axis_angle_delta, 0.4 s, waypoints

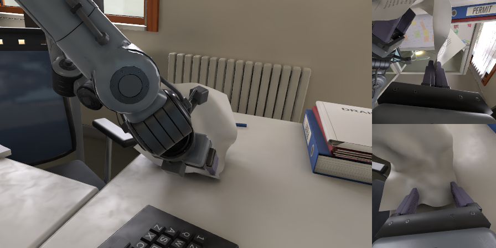R 541 -64 19, 14 74 -65, 98 -18 0, 80. L 473 20 129, 96 -24 15, 19 95 26, 6. Base. Camera 599 -557 291, -14 92 -36, 98 18 7

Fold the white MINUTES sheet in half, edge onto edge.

right position: -0.1 -0.1 -0.3; rotation: -0.87 -0.41 -0.27 0.5; gripper: 8.0
left position: -0.5 -2.9 -1.8; rotation: 0.97 -0.01 -0.24 28.8; gripper: 0.0
base: 0.0 0.0 0.0
